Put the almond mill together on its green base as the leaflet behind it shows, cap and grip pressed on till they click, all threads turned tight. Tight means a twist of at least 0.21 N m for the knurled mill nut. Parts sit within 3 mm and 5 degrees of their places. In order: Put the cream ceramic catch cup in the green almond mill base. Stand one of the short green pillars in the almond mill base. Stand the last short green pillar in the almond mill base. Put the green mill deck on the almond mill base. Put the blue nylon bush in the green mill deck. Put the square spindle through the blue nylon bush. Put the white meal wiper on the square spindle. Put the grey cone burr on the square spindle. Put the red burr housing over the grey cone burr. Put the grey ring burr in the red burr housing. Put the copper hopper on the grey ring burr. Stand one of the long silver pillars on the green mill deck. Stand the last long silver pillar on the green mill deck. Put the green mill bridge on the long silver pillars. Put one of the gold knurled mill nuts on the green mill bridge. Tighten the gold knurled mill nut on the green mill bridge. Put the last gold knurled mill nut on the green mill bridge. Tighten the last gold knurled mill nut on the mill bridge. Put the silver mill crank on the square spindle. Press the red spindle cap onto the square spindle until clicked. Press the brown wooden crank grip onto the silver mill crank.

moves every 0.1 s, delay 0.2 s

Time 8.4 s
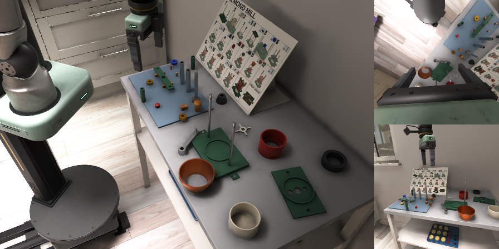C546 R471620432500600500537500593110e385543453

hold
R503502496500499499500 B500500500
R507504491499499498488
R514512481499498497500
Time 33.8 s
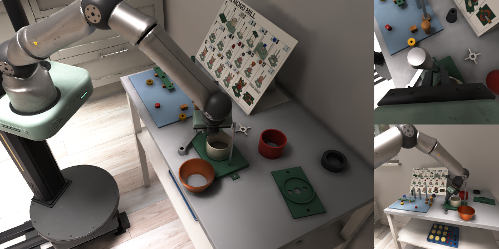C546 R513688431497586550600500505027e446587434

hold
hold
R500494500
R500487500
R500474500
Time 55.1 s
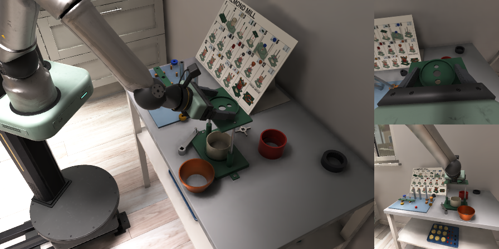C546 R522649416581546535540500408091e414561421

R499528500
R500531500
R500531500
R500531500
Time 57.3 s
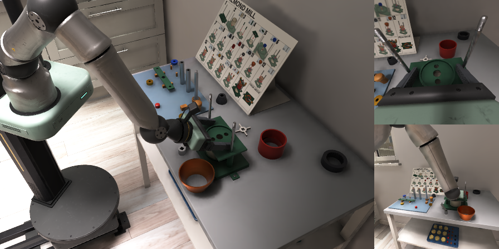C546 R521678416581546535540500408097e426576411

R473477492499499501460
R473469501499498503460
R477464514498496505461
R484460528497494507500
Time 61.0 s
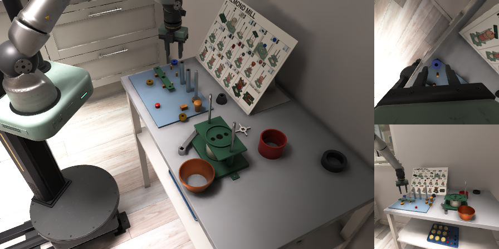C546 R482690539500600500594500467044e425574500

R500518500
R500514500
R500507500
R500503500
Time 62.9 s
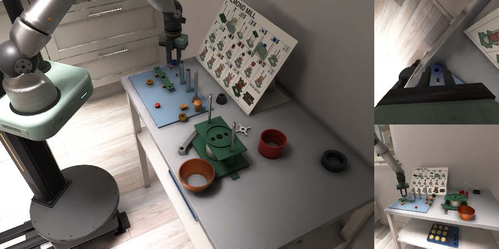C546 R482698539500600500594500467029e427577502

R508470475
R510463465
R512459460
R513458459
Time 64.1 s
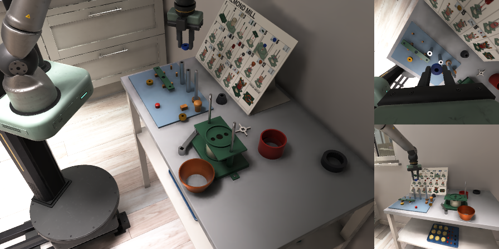C546 R496650493500600500594500467029e416555472

R517496445
R518499443
R518500442
R517500442
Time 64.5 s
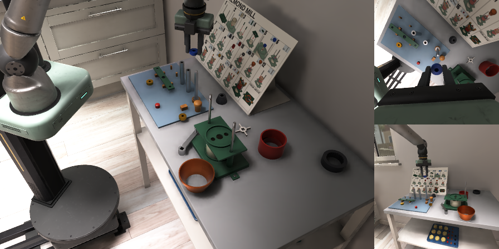C546 R504645470500600500594500467029e419557464

R518500442
R518500441
R518501442
R517503445
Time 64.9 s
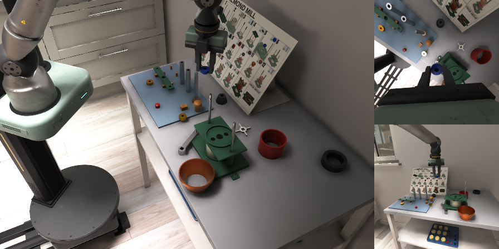C546 R512645443500600500594500467029e427562455

R515507449
R512520461
R508535475e514517483
R504548489
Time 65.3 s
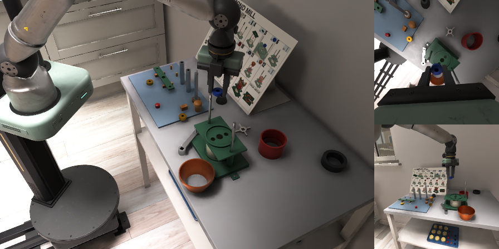C546 R519648420500600500594500467029e435570445

R501553497
R500546501
R500534501
R500520500
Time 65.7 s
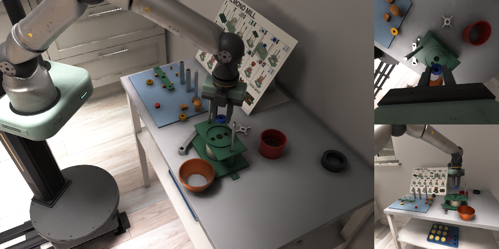C546 R520669415499600500594500467029e441577442

R500509500
hold
hold
hold
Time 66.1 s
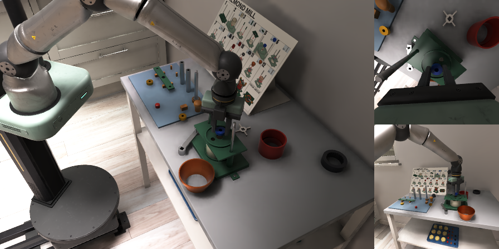C546 R520676415500600500594500467029e443579442

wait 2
R500502500
R500504500
R500506500
R500507500
R500507500
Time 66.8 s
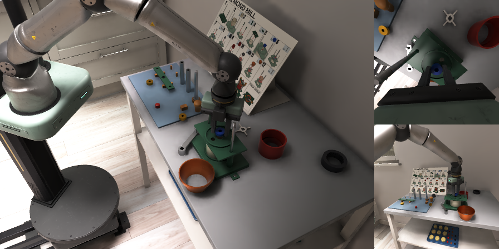C546 R520677415500600500594500467029e443580441

R500506500
R500505500
R500504500
hold
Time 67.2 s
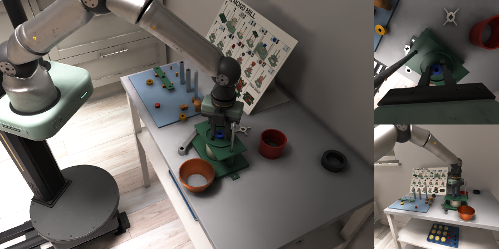C546 R520680415500600500594500467029e444581441

hold
R500501500500500500510
hold
hold
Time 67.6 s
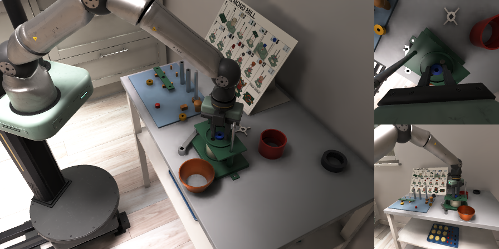C546 R520681415500600500594500467038e444581441

hold
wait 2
R500495500
R500488500
R500474500
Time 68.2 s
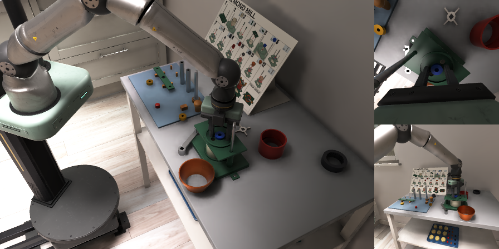C546 R520680415500600500594500467039e444581441

R500462500500500500491
R500452500
R500447501
R498451507502502500500
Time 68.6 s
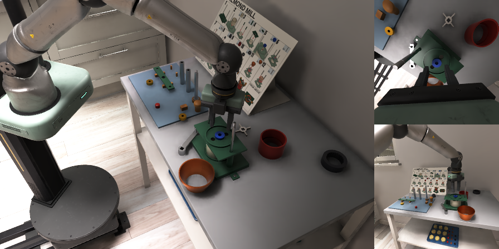C546 R520665415500600500594500467030e439575442

R496459515504506499500
R493473529508511497500
R489486544511515495500
R487495553512518493500
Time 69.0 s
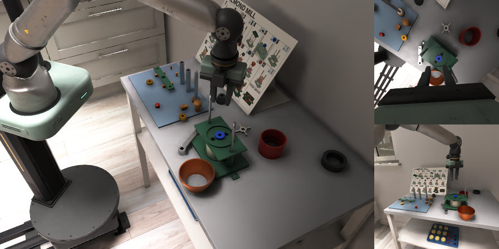C546 R518647423503600506591500458030e432567445

R486498556513519491500
R486501555513519490500
R487504554512519490500
R488511554511519489500
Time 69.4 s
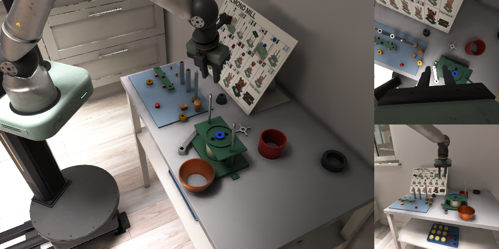C546 R512645447520596522575499434030e418556451

R488516550510518489500
R489519546508517489500
R490520542507515489500
R492518530505512492500
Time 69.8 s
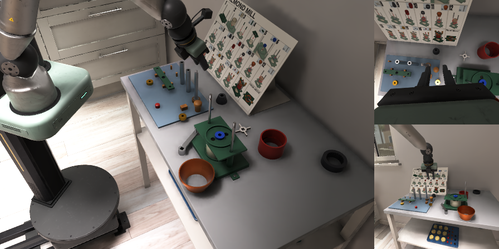C546 R507652469542586527554500416030e408550456

R495516517502508495500
R498511508
R500506502
R501503500
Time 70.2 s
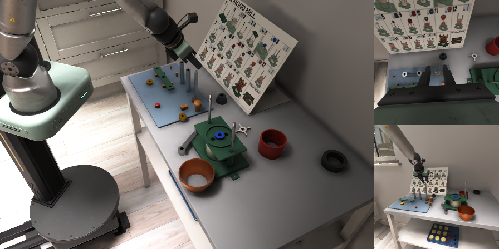C546 R504659479553581525542500409030e408550456

hold
hold
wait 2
R500503500500501500500
R499507500
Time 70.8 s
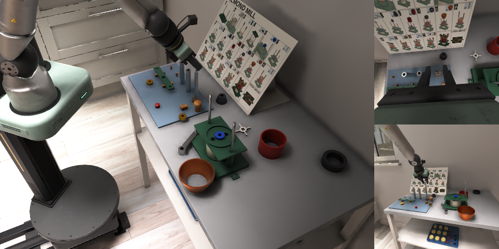C546 R505660479553581525543500410030e408550455

R499513500501501500500
R500517500501502499500
R500518500500501500500
R500515500
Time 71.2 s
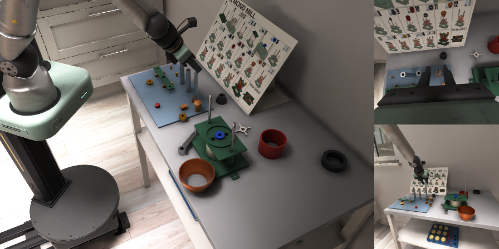C546 R504664479554581524541500409030e412552450

R500510500
R500506499
hold
hold
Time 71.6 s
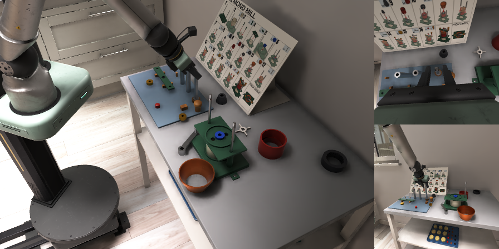C546 R504670478554581524540500409030e416555445

R500500500500500500470
R500500500
hold
hold
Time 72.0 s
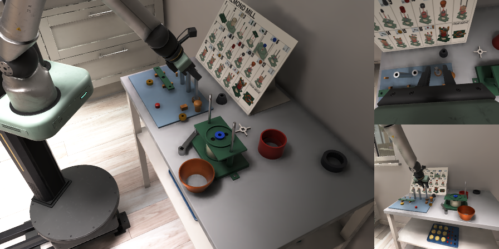C546 R504670479554581524541500409010e416555445

hold
hold
R500497500
R500493500
R501483500
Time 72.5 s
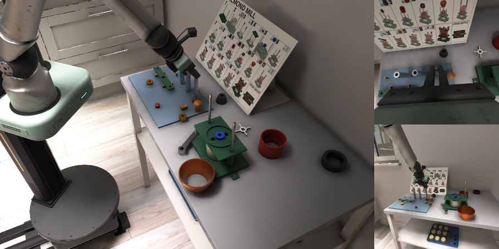C546 R504670478553581524541500409009e416555446

R503474498500501499500
R510469492500502498500
R519471483501503497500
R530480476502505496500
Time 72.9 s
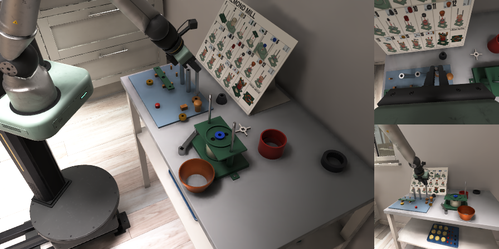C546 R507659477555580523539500408009e409550455

R539489470502506495500
R543495467502506494500
R542497466502507494500
R542497466501507494500
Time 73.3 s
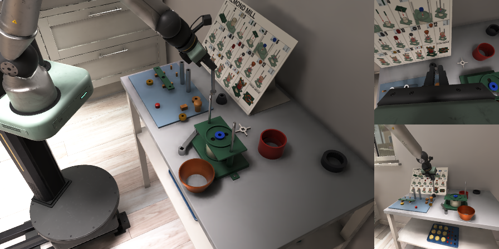C546 R522654465562576521532500405009e415553452

R543498467501507494500
R543498466502507493500
R542498466502507493500
R542498465501507494500
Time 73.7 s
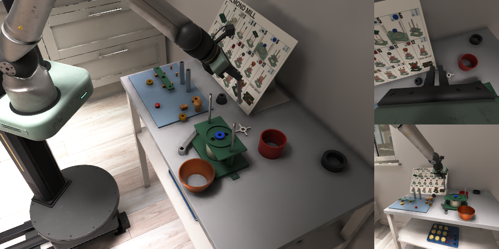C546 R541653450570569516522500402009e425561445

R543499467500507494500
R542502467501507493500
R541504466501507493500
R541507466500507494500
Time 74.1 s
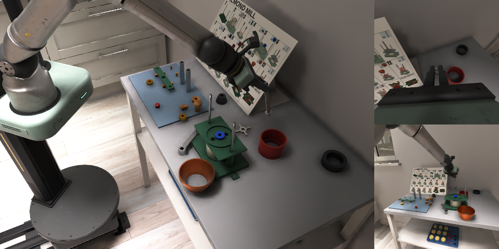C546 R560653435578562509511500401009e436572440

R542509468500507494500
R542511467500507493500
R541513466500507493500
R540515466500507494500
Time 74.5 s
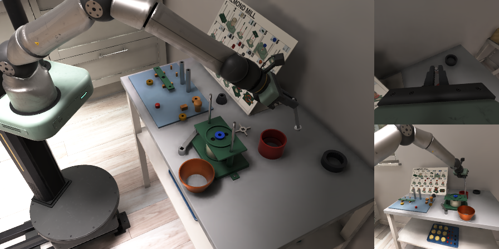C546 R578657419583555501501500400009e448589437

R537515469500506494500
R528514479500504495500
R518511486500503496500
R509507494
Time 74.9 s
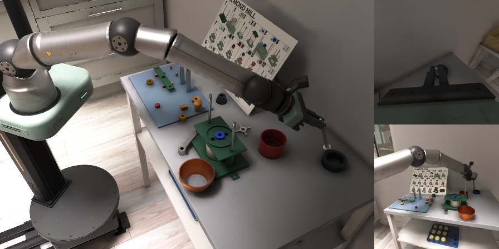C546 R593663407587549494493500400009e458614437

R503505498
hold
R500501500
hold
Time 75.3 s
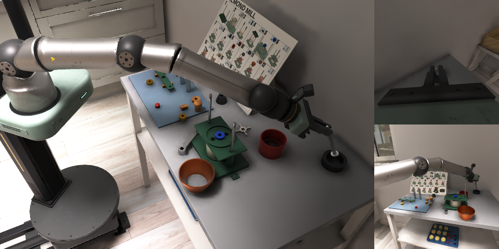C546 R596666405588547493492500400009e460621436

R500500500
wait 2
R500504500
R500508500
R500512500
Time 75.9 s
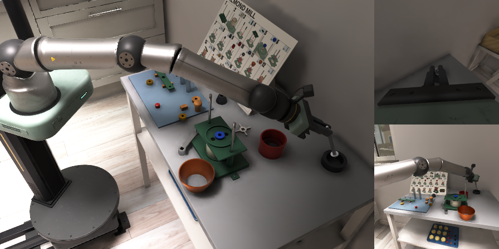C546 R596667405588547493492500400009e460621436

R500513500
R499512499
R498509499
R496504497
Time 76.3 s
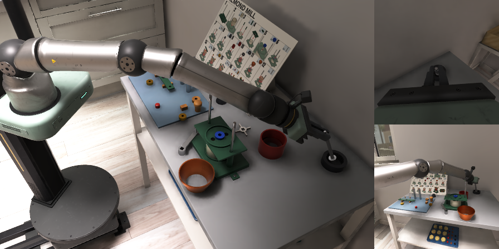C546 R596672405588547493492500400009e460624435

R494500496500500501500
R491499495500499503500
R488498493500500505500
R484498491501500507500
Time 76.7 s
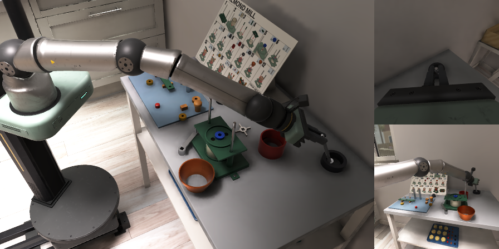C546 R593673404587549494492500400009e459620433

R482497491501500508500
R480497489500500510500
R479497489500499510500
R479497489500498510500
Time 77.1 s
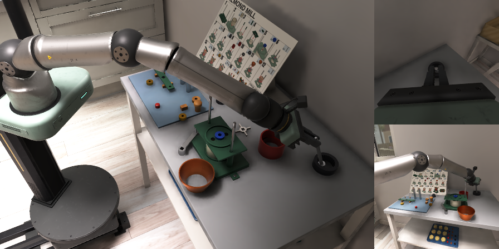C546 R586672399581559495493501400009e457613434

R479498489500496510500
R479498489500494510500
R479499489500493511500
R479499489500493510500
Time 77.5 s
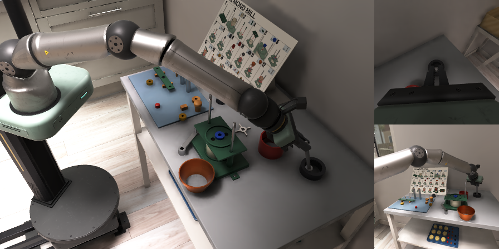C546 R577671395572569500499501400009e455608432

R479499491499493508500
R478499491499494506500
R478499492500494504500
R479500492500494502500
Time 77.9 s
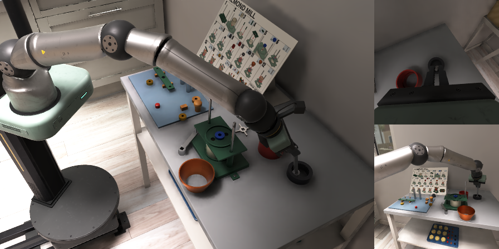C546 R568671390563577506509500400009e453605429

R479500492500495502500
R478500493500495501500
R478499494499495501500
R480499493500495501500
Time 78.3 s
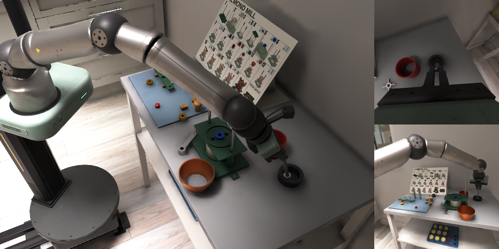C546 R558671387561578512518501402010e449597425

R482500494500495501500
R484500494500496501500
R487499496500497500500
R491499497500498500500
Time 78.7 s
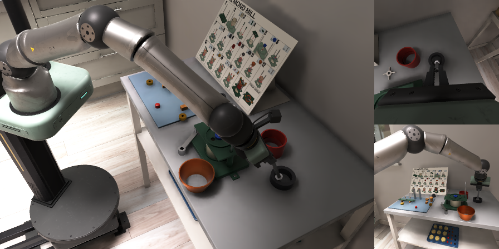C546 R551671384560579516525501403009e445592422

R494500498500498501500
R498500500
R501501500
hold
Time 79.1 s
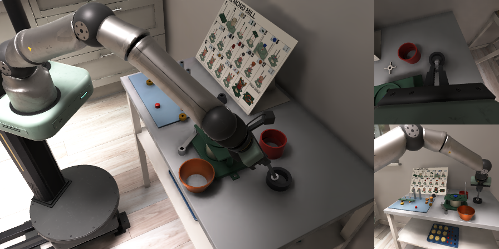C546 R548671383559579517527501404009e444591421

hold
hold
R500496501
R499491502
R495480506499499502500
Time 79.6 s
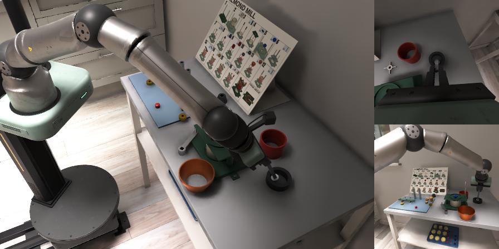C546 R548671384559579517527501404009e444591421

R490470511498498504500
R484460519498497507500
R478457525497496510500
R473461531496495512500
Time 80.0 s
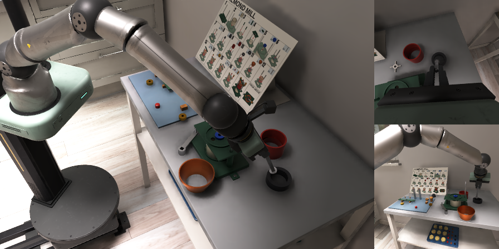C546 R545661387555582517529500404009e441583427

R468471536495494514500
R464484540494494516500
R463495542494493516500
R469502534495494514500
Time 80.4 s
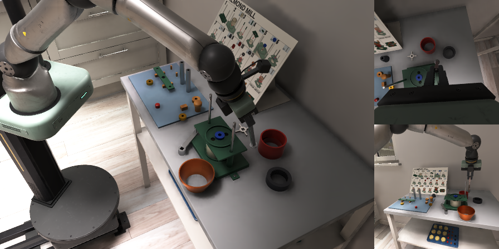C546 R532646402537592515537500407009e434570441

R478505523496496510500
R489506512498498505500
R497505505
hold
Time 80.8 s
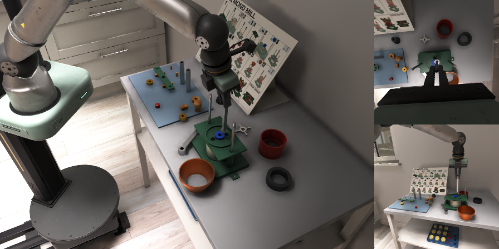C546 R521646415520597510544500410009e431566449

R500501500
hold
hold
R500500500
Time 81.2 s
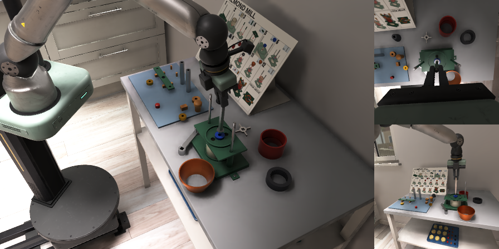C546 R520648415519598510544500410009e432566449

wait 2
R500501500
R499502500500501500500
R499502500499502500500
R500502500499502500500
R500504500
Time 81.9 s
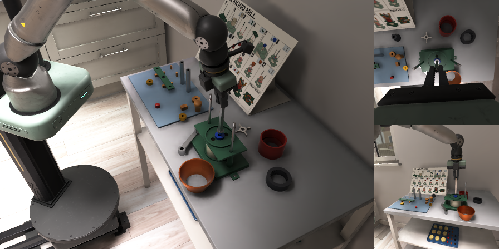C546 R520648415519598510543500410009e431566450

R500506500500501500500
R500506500
R500506500
R499505500
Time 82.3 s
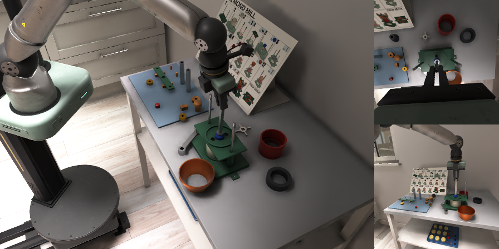C546 R520650415520598508541500409009e432566450

R499504500
hold
hold
R500500500500500500500
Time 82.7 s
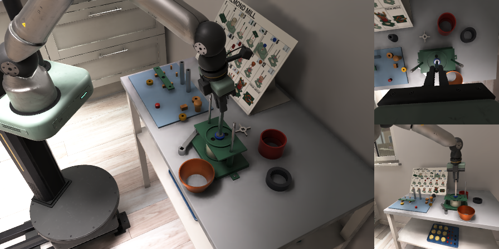C546 R520652415520598508541500409009e432566450

hold
hold
hold
R500500500500500500510
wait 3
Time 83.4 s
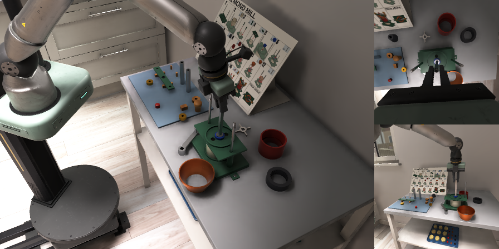C546 R520652415520598508541500409019e432566450

hold
hold
hold
hold
